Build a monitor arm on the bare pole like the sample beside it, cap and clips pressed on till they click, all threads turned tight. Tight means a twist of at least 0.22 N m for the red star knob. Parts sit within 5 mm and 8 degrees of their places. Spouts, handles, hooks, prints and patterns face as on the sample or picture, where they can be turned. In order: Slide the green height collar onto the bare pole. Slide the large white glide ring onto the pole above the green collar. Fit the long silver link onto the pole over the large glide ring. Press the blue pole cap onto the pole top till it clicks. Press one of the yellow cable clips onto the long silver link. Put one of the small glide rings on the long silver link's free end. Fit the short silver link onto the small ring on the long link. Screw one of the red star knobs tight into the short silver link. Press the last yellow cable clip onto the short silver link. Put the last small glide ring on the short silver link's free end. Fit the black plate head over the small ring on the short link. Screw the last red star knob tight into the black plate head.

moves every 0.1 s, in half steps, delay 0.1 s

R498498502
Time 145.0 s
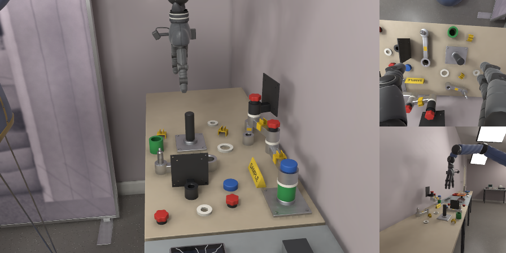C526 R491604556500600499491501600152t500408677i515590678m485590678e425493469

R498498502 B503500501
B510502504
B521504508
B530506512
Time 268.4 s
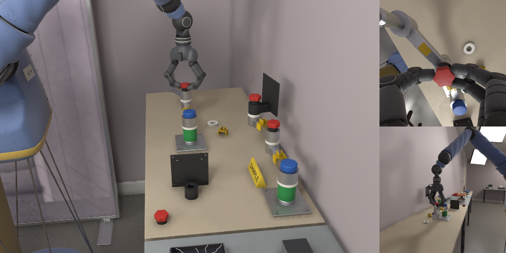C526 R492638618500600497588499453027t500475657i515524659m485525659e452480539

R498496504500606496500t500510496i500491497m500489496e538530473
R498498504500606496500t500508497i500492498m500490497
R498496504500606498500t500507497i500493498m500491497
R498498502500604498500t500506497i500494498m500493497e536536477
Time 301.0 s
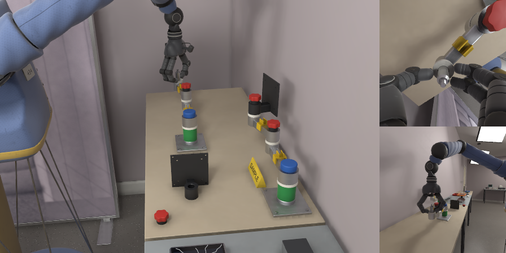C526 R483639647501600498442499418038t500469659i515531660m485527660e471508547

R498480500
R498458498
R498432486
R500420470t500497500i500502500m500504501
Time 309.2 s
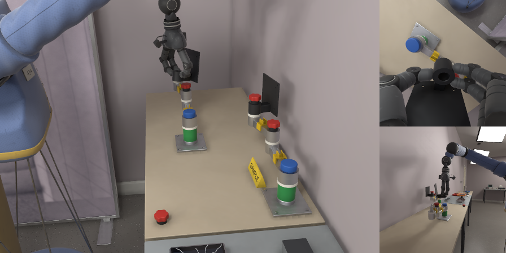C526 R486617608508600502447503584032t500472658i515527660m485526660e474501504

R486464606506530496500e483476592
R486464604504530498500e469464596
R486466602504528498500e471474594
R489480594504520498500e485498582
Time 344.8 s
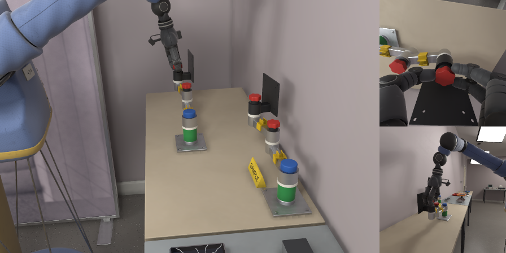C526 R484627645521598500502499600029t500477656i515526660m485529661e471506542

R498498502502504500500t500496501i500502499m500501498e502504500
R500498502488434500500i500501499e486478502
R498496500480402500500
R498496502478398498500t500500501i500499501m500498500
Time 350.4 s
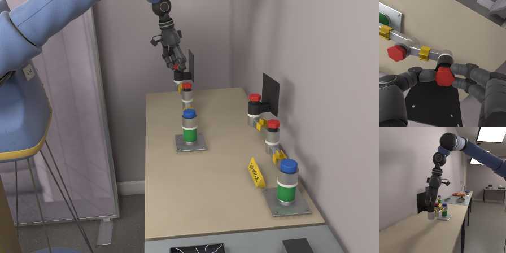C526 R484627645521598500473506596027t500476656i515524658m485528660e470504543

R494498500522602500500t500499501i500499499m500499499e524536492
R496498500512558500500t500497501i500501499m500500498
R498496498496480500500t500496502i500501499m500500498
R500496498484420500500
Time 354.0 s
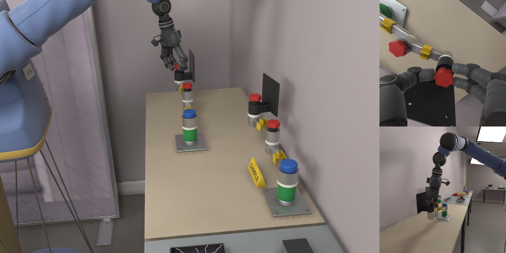C526 R485627645521598500434514574030t500474658i515524658m485530659e467499544

R496498504516580500500t500512494i500494498m500492497
R496498504522600500500t500510496i500497500m500492498e524536494
R496496504522604500500t500506498i500498500m500494499
R494496502522604500500t500501500i500499500m500497499
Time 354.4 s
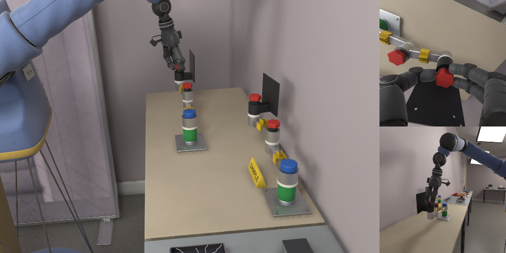C526 R484627645521598500479504598026t500478657i515521658m485532660e471505543

R494498502520594500500t500498501i500500499m500499499e522534496
R496498500506528500500t500496501i500501499m500500498
R500496498490452500500t500496501i500502499m500500499
R500496498480408500500t500497500e482474506
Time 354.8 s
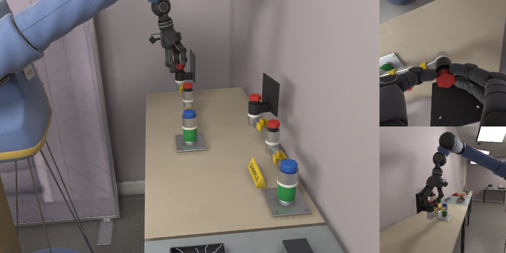C526 R484627646520598500519496598030t500475657i515523658m485534660e472507542

R500496500480398498500i500500499
R500498502480398498500t500499501i500502502m500495500e478468510
R500498504478400500500i500503503
R500498504484430500500m500495500
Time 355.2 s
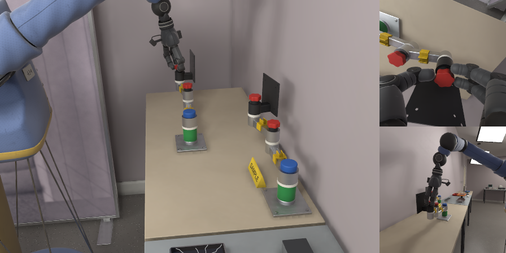C526 R485627645521598500449511585033t500473658i515525658m485532660e467500544

R498498502502504500500t500499500m500495500e504506498
R496498500516570500500t500502499i500498500m500499500e520526490
R496498500520598500500t500506497i500495498m500497498
R496498500522602500500e526538492
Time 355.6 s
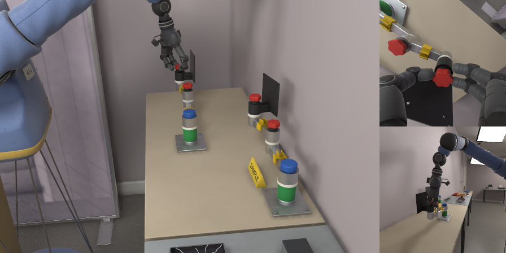C526 R484627645521598500459508591032t500472658i515526660m485529660e469503543

R496500500522602500500t500501500i500500499m500497499
R494498498520600500500t500496502i500504502m500498500e522534494
R496498498508544500500t500494502i500506502m500499500
R498496498492464500500t500494501i500506501m500499499
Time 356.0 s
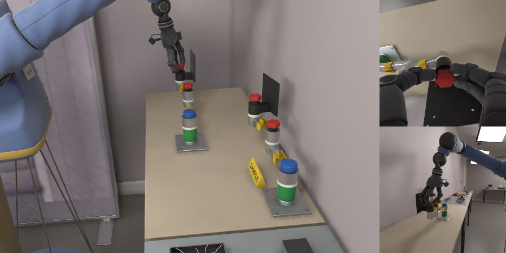C526 R484627646521598500527494596033t500473658i515525660m485533661e473508542

R500496498482412500500e484476504
R498496500480398500500i500502500
R498498502478398500500t500503500i500499500m500498499e478470510
R500498504478400498500t500508498i500494498m500494498
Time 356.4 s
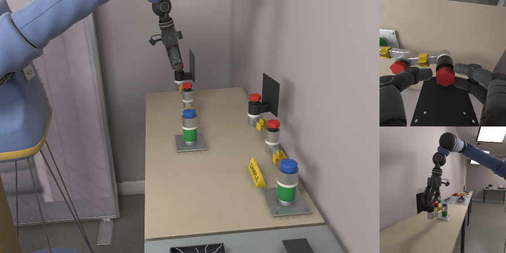C526 R484627645520598500469506595040t500469659i515529660m485532660e469502543

R500498504482418498500t500514495i500489496m500489496
R498496502498488500500t500518491i500485493m500485494e498498500
R496496502514558500500t500514493i500490496m500489496
R496498502520594500500t500513494i500496499
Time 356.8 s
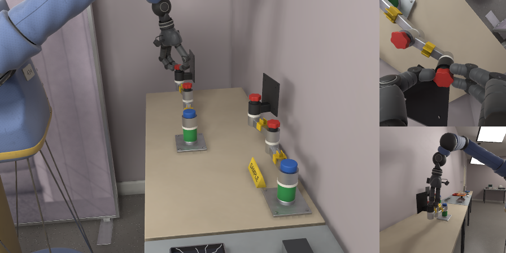C526 R485627645521598500441513579026t500475657i515519656m485528659e468501544

R494498502522600500500t500509496i500498500m500491497e526536492
R494498502522600500500t500504499i500498500m500495498
R494498500522600500500t500498501i500499499m500499499e522534492
R496498500516578500500t500496501i500500498m500500498
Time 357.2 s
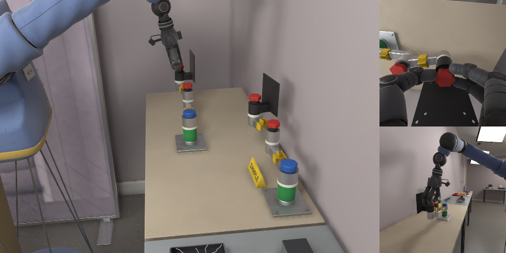C526 R484627646521598500508498600026t500477656i515521658m485531661e472508542

R498498498508540500500t500494502i500501498m500500498
Rt500496500
Rt500498500i500501500
hold
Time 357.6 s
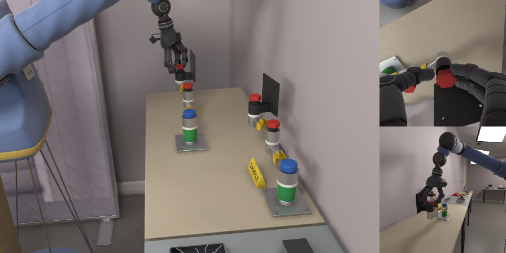C526 R484627646521598500534493594034t500472658i515523657m485535661e473509542

R504494498494480500500t500499500i500501500
R514494498484444500500i500500499m500496498
R516494500482416500500m500496498e484476508
R510494500488404500500m500497498e492476480
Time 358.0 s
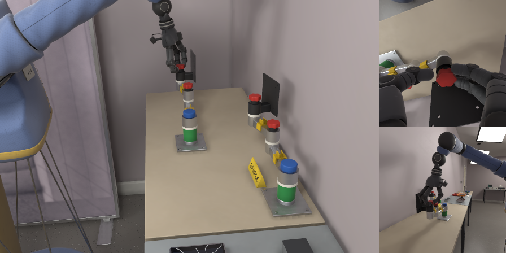C526 R486627645521598498510500600035t500472657i515525657m485533660e471506544

R504496498496400502500t500499501i500503503m500499500e505484456
R502496498500400502500t500504500i500499502m500497500
R502496498502418502500t500511496i500492499m500492498e509494452
R500498500502454502500t500518491i500485494m500486495
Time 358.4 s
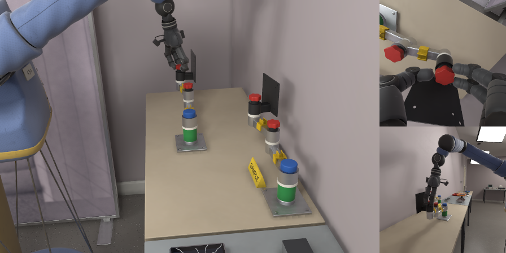C526 R487626646517598508444503583033t500473658i515527659m485530659e472503535

R498498500500502500500t500517491i500483493m500485494
R496498502500550498500t500517491i500482492m500484493
R496498502500582498500t500517492i500483493m500484494e497514542
R496498500500594498500
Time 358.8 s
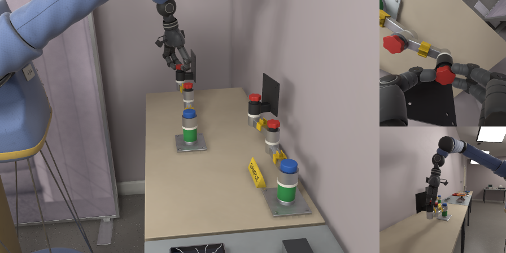C526 R487627646518598506455503589027t500477657i515525659m485528659e472504539

R496498500500596496500t500515493i500485494m500485495e487508560
R496498500500596496500t500514493m500486495e465480567
R496498500498578498500t500508496i500491497m500492497e453462561
R496498498498542498500t500501500i500499500m500499500
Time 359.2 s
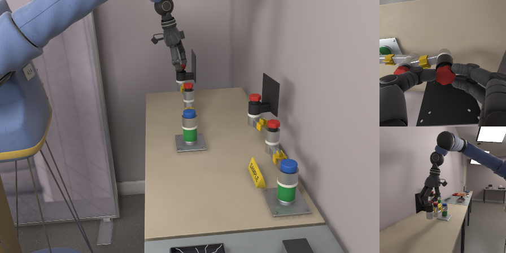C526 R487627645520598494514503599027t500477657i515525659m485529659e468503548

Rt500499500i500501500m500501500
Rt500498500i500502500m500502500
R500500496500482502500t500496500i500503500m500503500e500496490
R500500498500446502500t500497500
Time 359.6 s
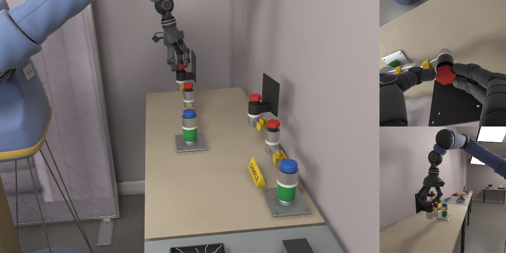C526 R486626645520597490533503595032t500476657i515528660m485531660e464500553

R500498498500416502500i500501500e503478456
R500496498502404502500m500499500
R498496500502402504500t500502501m500493500e505482446
R500498500500402504500t500500501i500499500m500499500
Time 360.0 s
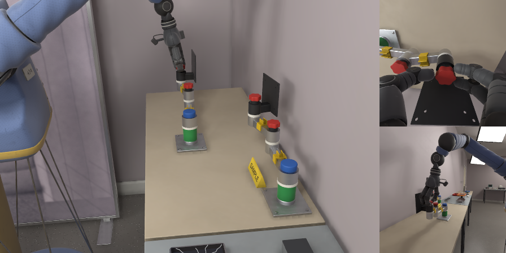C526 R487627645520598502474503596036t500473657i515530660m485533660e464495542

R500496502500420502500t500507498i500494498m500495498
R498498502502458500500t500513493i500487495m500490495
R498498502502504500500t500519490i500482492m500484493
R496496500500552500500i500485494e500508524
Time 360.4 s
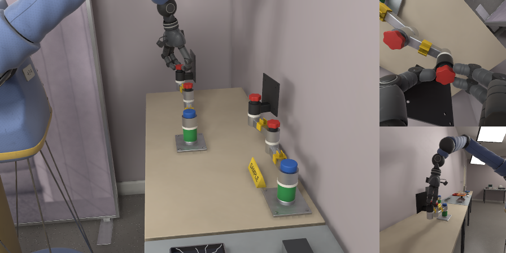C526 R487627646516598511435503576029t500477657i515527659m485529659e465494538

R496496502500584498500t500517491i500484494m500484494
R494496502500596496500e497518552
R494498502500596496500t500517491
R496498500498596498500t500516491i500485494e499528554
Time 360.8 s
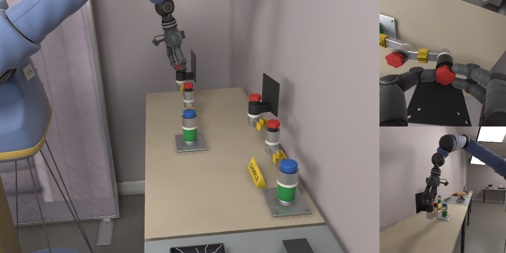C526 R487627645521598500488503599028t500478657i515526659m485529659e464497547

R496498500498578498500t500509496i500491497m500491497
R498496500500542498500t500501500i500499500m500499500
R498498498t500499500i500501500m500501500
R498498496500502500500t500498500i500502500m500502500
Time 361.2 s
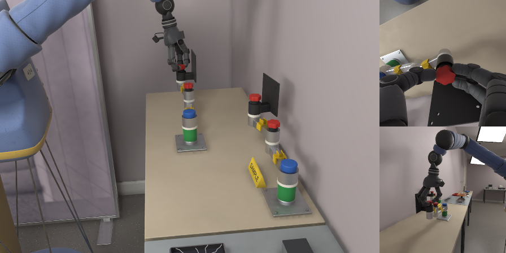C526 R487627645520598491532503595030t500477658i515527660m485530660e464500552

R498498498498482500500t500497500i500502500m500502500
R498498498498446500500e498486478
R498498498500416502500i500501499m500501499
R500496500502404504500i500500499m500500499e505478450
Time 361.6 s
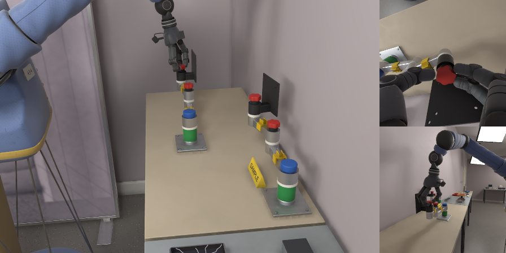C526 R487627645521598494508504600035t500474658i515530660m485533660e464497548

R500498500502402504500t500498501i500501500m500500501
R500498502500404502500t500503499i500497500m500496500
R500498502500422502500t500511496i500491498m500490498e505494462
R498496504502458502500t500518491i500485494m500484494
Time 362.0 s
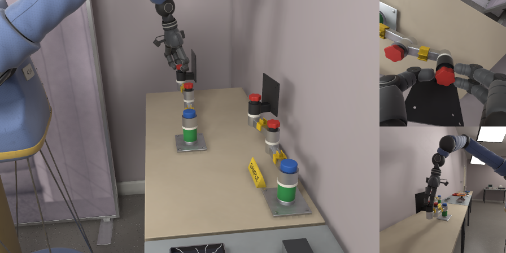C526 R487627645517598508443503582033t500474657i515529659m485532660e464494539

R496496502502504500500t500518491i500485494m500484493
R496496502500554498500t500518490i500487495m500483493e502510524
R494496502500586498500
R494496502500596498500t500515492i500490496m500484494e499520550
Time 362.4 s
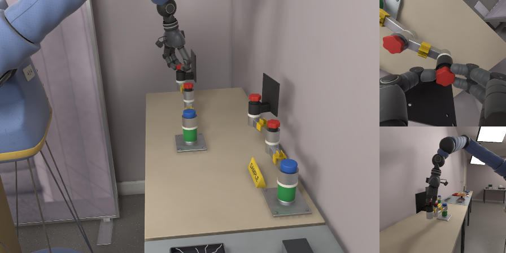C526 R487627645518598506455503589026t500478657i515524658m485530659e464495542

R496496502500596496500i500489496
R498496500498596496500t500514492i500490496m500485494
R496498500498578498500t500513493i500491497e499526544
R496498498500542498500t500512494m500486495
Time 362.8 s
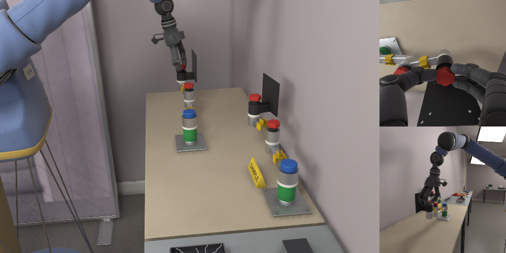C526 R487627646520598493522503598026t500478657i515524658m485530659e464500551

Rt500511494i500492497m500487495
hold
R498496496498500500500t500510494i500493497m500488495
Rt500510495m500488496
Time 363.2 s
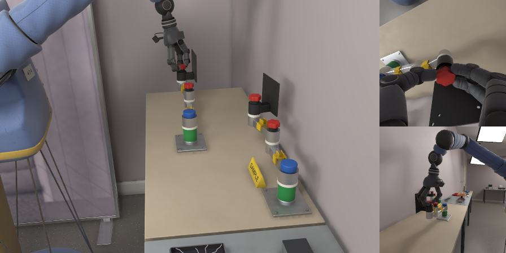C526 R486627646520598491532502595027t500478657i515524658m485530660e464500552

Ri500493498
Rt500506497i500496499m500493498
Rt500501500i500499500m500499500
R502498496t500499500i500501500m500501500
R508502498t500497500i500502500m500502500
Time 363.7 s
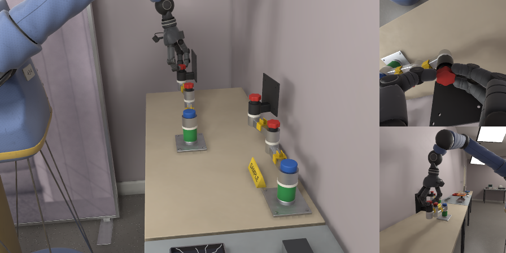C526 R487626645520598490533503594029t500478658i515526659m485532660e464500553

R512502498498480500500t500496500i500503500m500503501
R508502498498444502500
R502500498500414502500t500498500i500502500m500501500e503480458
R500498498500404504500m500498499
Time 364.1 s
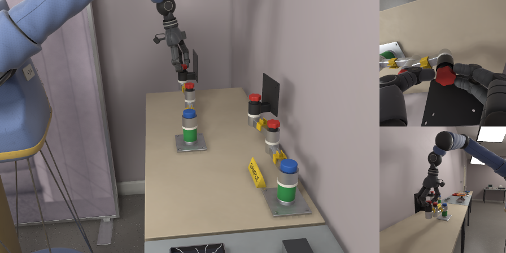C526 R489627645521598496499504600036t500474658i515529659m485535661e464498548

R498494500500402504500t500501501i500501501m500493499e505480450
R500496500502402504500t500499500i500500501m500499500
R500498502502420502500t500506498i500495499m500495498e507490460
R500498502502458502500t500514493i500487495m500490495
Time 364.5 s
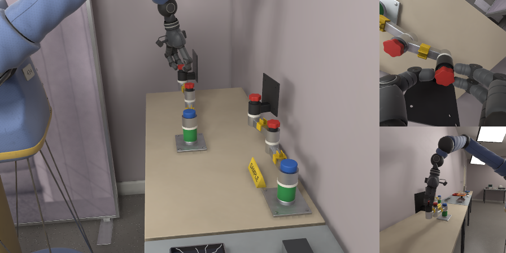C526 R489627646517598509438503578033t500475658i515529660m485531660e464494539

R496498502500506500500t500520489i500483492m500484492
R494498502500554498500t500516491i500486494m500486494
R494496502500584496500t500515492e499516540
R496496502500596496500t500516492i500486495m500485494
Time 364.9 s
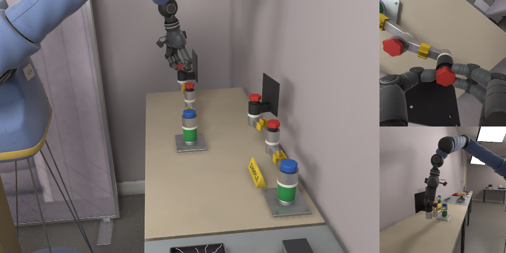C526 R489627645519598504462503593027t500478656i515526658m485530659e465495542

R496496502500596496500i500485495e497524554
R496498502500596496500t500517491m500484494
R496496500500578496500t500509496i500491497m500491497e497524544
R496496500498542498500t500501500i500499500m500499500
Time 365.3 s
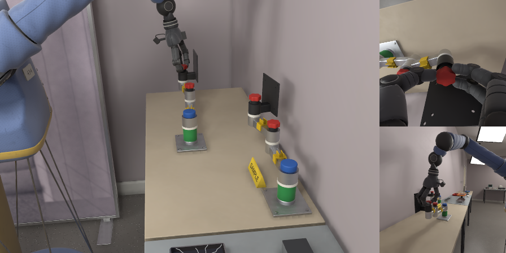C526 R488627646520598491527503596027t500479657i515526659m485530659e464500552

Rt500498500i500501500m500501500
R498498498500502500500t500497500i500502500m500502500
R498498498500482500500i500502499m500502499
R500498498500446502500
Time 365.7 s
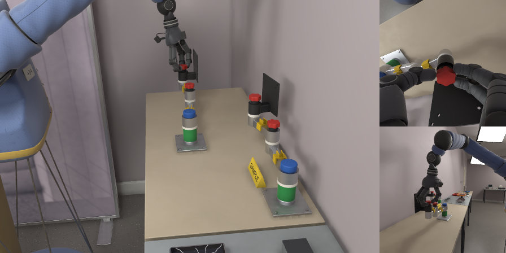C526 R488627646520597490532504595032t500476657i515529659m485533660e464500553

R500498498500416502500t500499500e503478458
R500496498502404502500
R498496502500404504500t500500502i500497502m500493501e505482450
R500498502500404504500m500490501
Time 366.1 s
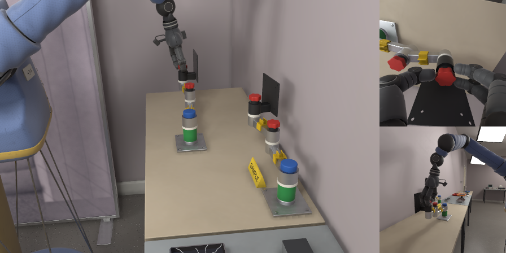C526 R489627645520598503465504593034t500475658i515529659m485533659e464495543

R500498504500422504500i500496501e507492462
R500498502502458502500t500497500i500495500m500503500
R498500502502504500500t500505497i500495498m500495497
R496500502500554498500t500514492i500490495m500488494e502512524
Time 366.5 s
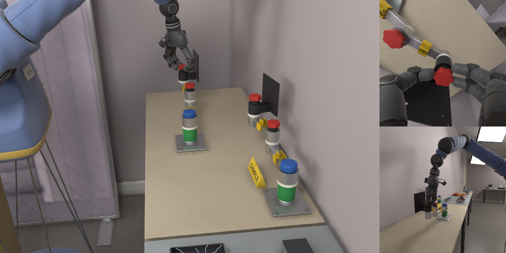C526 R489627646516598510437503577031t500473658i515524660m485530660e465494538

R496498502500584498500t500519490i500487493m500483492
R494496502500596496500t500513493i500491496m500485494e497520550
R496496500498596496500t500514493i500490496m500483494
R496496498498596496500t500513494i500491497m500484495e499528556
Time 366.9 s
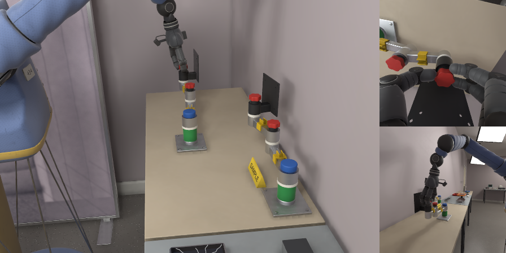C526 R489627646521598497496504600026t500477657i515522658m485529659e464498548

R496498498500580496500t500511495i500492497m500485495
R496498496500544498500t500509495i500493497m500486495
R498498494t500508496i500494498m500487496
Rt500507497i500495498m500488496
